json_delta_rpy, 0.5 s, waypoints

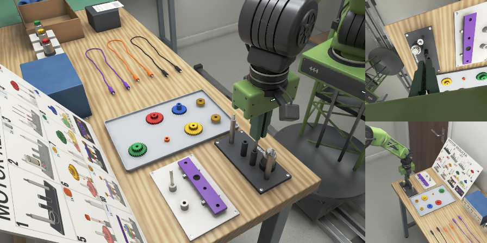R 734 138 89, 0 0 -100, 99 -15 0, 5. Camera 1102 401 514, -44 -62 -66, -80 60 -4

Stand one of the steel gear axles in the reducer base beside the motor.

{"arm": {"position": {"x": -0.3, "y": -0.5, "z": -11.4}, "grip": 0.00}}
